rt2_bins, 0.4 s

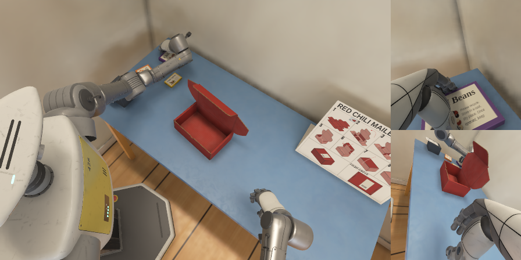R 621 -112 917, 0 0 -100, 0 100 0, 32, tips 15 26 134, 24 75 135, 6 75 136, -12 75 132. L 458 834 821, 23 21 -95, 70 -72 1, 98, tips 9 10 133, 25 -104 137, 7 -104 135, -11 -104 131. Base. Camera 328 -183 1828, 13 43 -89, 97 -22 3

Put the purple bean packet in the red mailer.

0 128 128 128 128 128 128 174 128 128 128 128 128 128 128 128 128 128 128 128 128 128 136 128 128 128 52 128 128 128 128 128 128 128 128 128 128 128 128 128 128 128
